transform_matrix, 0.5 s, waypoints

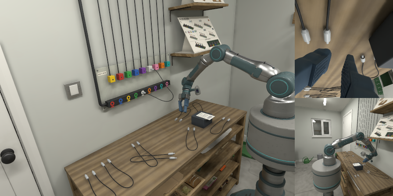R 628 57 85, -24 57 -78, -96 -4 27, 21. Base. Camera -103 1182 716, 67 -66 -35, -72 -68 -9
matrix: -0.123 -0.963 -0.240 0.628 -0.820 -0.037 0.572 0.057 -0.559 0.267 -0.785 0.085; gripper: 0.021
base: 0.000 0.000 0.000

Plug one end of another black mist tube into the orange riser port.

matrix: -0.039 -0.958 -0.283 0.644 -0.832 -0.126 0.541 0.066 -0.554 0.257 -0.792 0.071
